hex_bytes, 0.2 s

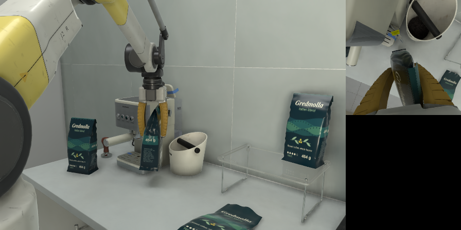R -68 257 952, 0 100 1, 100 0 -10, 48. Camera 438, 0 19 98, 100 0 0

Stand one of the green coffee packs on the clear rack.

7E58187C47FE7F38019B5
